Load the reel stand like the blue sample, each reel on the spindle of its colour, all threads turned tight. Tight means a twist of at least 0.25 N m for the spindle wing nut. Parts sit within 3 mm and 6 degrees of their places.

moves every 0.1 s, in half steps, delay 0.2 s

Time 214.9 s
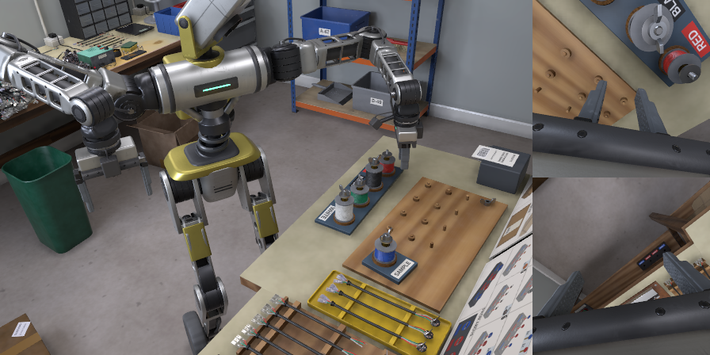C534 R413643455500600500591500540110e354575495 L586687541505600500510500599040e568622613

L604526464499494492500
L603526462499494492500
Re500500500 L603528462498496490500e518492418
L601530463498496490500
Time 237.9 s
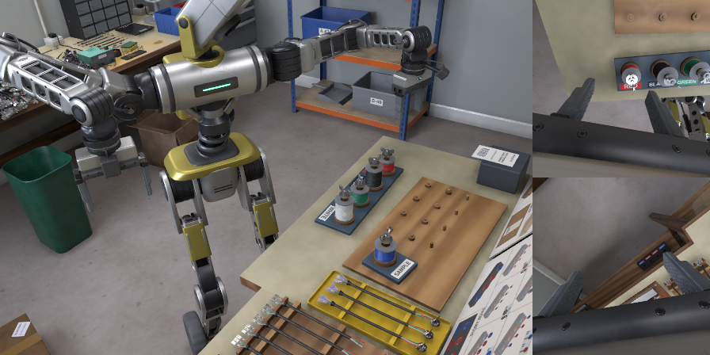C534 R413643455500600500591500540110e354575495 L590660566500600500420500440070e557622628

hold
hold
hold
hold
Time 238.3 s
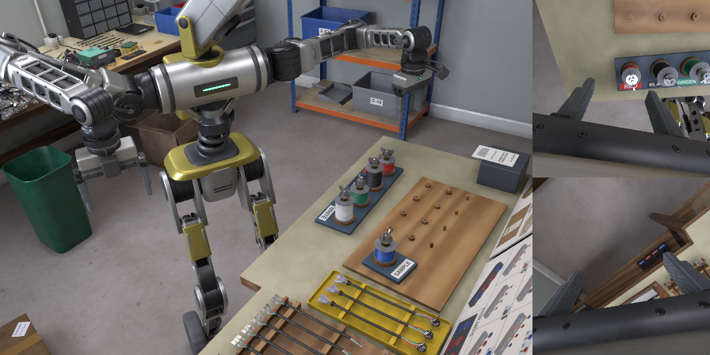C534 R413643455500600500591500540110e354575495 L590660566500600500420500440070e557622628

done
